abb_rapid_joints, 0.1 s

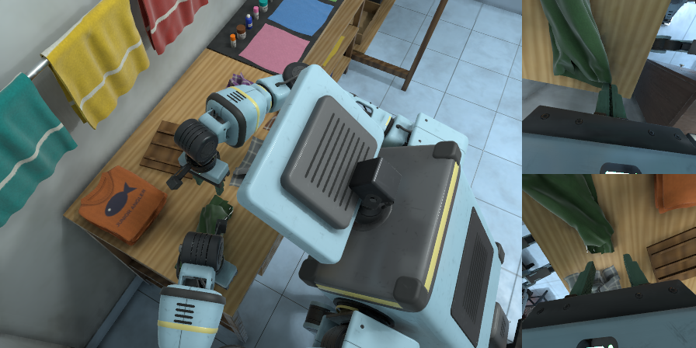R joints 141 6 -83 75 102 -102 -13, 538 18 920, 0 0 -100, 100 -9 0, 51. L joints 141 52 -85 125 106 -98 -21, 426 213 873, 0 0 -100, -100 9 -1, 2. Torso joints 236. Base. Camera 217 372 1811, 21 -43 -88, -91 -41 -2
T_ROB_R: MoveAbsJ [141.4,5.8,-82.5,75.3,101.9,-102.1,-13.1], vmax, fine, tool0;
T_ROB_R: g_MoveTo 51.1;
T_ROB_L: MoveAbsJ [141.1,52.4,-84.9,124.7,106.0,-97.8,-21.4], vmax, fine, tool0;
T_ROB_L: g_MoveTo 2.3;
Set_torso [235.9];
Set_base [0.0,0.0,0.0];

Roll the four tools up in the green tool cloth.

T_ROB_R: MoveAbsJ [140.5,4.6,-82.2,71.8,103.4,-103.0,-12.4], vmax, fine, tool0;
T_ROB_R: g_MoveTo 48.1;
T_ROB_L: MoveAbsJ [141.0,52.3,-85.0,124.7,106.0,-97.8,-21.5], vmax, fine, tool0;
T_ROB_L: g_MoveTo 4.2;
Set_base [-0.1,0.0,0.0];
